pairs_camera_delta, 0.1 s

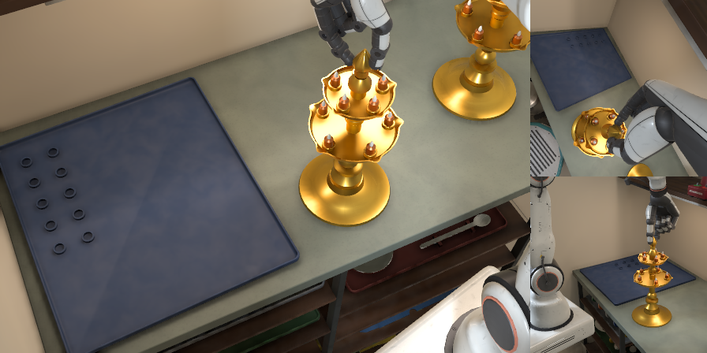R 149 -186 1123, 28 70 65, -77 -23 59, 13, tips 21 43 176, 22 91 178, 9 64 89, -14 59 80, -31 59 73. Base. Camera 1182, -1 -57 -82

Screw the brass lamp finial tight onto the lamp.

position x=+2 y=+0 z=+1 rotation rx=+1.2 ry=+11.7 rz=+16.8 grip=-13 thumb thumb_x=+2 thumb_y=+7 thumb_z=-2 index index_x=+2 index_y=-11 index_z=-2 ring ring_x=-1 ring_y=+2 ring_z=-1 little little_x=+1 little_y=+0 little_z=+0 | base forward=+0 left=+0 turn_left=+0.0
